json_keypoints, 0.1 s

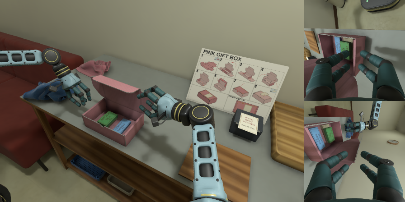R 546 -163 232, 22 95 -22, 3 22 98, 28, tips 19 -22 131, 19 22 131, -19 22 131, -19 -22 131. L 526 139 112, 1 -56 -83, 1 83 -56, 22, tips 19 20 130, 19 -18 129, -19 -18 129, -19 18 129. Base. Camera 126 -387 614, 70 33 -63, 46 -89 5
{"right": {"points": [519.4, -276.6, 258.2, 545.4, -167.9, 208.4, 546.7, -157.3, 255.4], "thumb": [18.7, -22.3, 130.9], "index": [18.6, 22.1, 130.8], "middle": [-18.6, 22.2, 131.3], "ring": [-18.6, -21.8, 130.8]}, "left": {"points": [525.1, 206.3, 211.9, 526.0, 157.0, 100.5, 525.7, 121.8, 124.1], "thumb": [18.6, 20.4, 129.6], "index": [18.6, -18.2, 129.2], "middle": [-18.6, -17.8, 129.5], "ring": [-18.6, 17.6, 129.5]}, "base": [0.0, 0.0, 0.000]}

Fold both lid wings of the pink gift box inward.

{"right": {"points": [532.5, -277.8, 266.3, 562.3, -175.3, 206.5, 550.6, -157.9, 249.9], "middle": [-18.6, 22.3, 131.2], "ring": [-18.6, -21.9, 130.8]}, "left": {"points": [525.7, 239.1, 237.8, 534.2, 190.3, 126.7, 529.3, 156.7, 148.3], "thumb": [18.6, 22.4, 131.6], "index": [18.6, -22.2, 131.2], "middle": [-18.6, -21.8, 131.4], "ring": [-18.6, 21.6, 131.5]}}
